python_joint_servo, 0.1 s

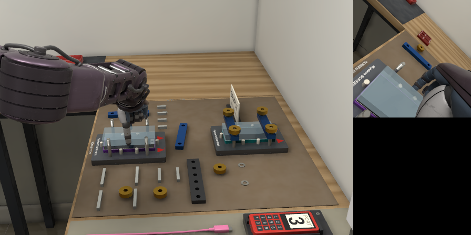R joints 91 65 -111 113 100 -37 -29, 430 -166 49, 0 0 -100, 38 93 0, 35, tips 13 7 105, 13 72 105, 5 37 53, -9 35 47, -18 35 43. Torso joints 617. Base. Camera 191 -968 537, 36 80 -48, 91 -42 -2
arm.servo_j([1.580, 1.128, -1.941, 1.980, 1.738, -0.642, -0.500])
arm.gripper.move(0.035)
arm.move_thumb(0.013, 0.007, 0.105)
arm.move_index(0.013, 0.072, 0.105)
arm.move_middle(0.005, 0.037, 0.053)
arm.move_ring(-0.009, 0.035, 0.047)
arm.move_little(-0.018, 0.035, 0.043)
torso.move(0.617)
base.move(0.000, 0.000, 0.000)

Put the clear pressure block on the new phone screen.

arm.servo_j([1.572, 1.121, -1.944, 1.974, 1.731, -0.642, -0.505])
arm.gripper.move(0.020)
arm.move_thumb(0.014, 0.023, 0.103)
arm.move_index(0.014, 0.057, 0.104)
